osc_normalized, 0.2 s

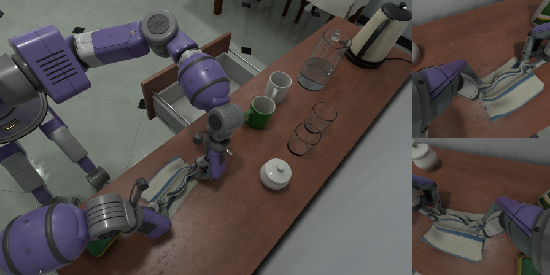R 546 184 862, -47 45 -76, 87 10 -48, 0, tips 15 38 125, 16 52 126, 7 45 63, -10 43 56. L 533 319 862, -51 -36 -78, -85 5 53, 0, tips 15 -38 125, 20 -52 126, 7 -45 63, -10 -43 56. Camera 728 101 1545, -32 41 -85, 70 71 8

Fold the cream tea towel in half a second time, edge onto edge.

[0.000, 0.000, 0.000, 0.000, 0.000, 0.000, 1.00, 0.000, 0.000, 0.000, 0.000, 0.000, 0.000, 0.000, 0.000, 0.000, 0.000, 0.000, 0.000, -0.015, -0.019, 0.012, 0.024, -0.079, 0.029, 1.00, -0.006, 0.065, 0.015, -0.005, -0.066, 0.020, 0.000, 0.006, 0.032, 0.000, 0.004, 0.024]
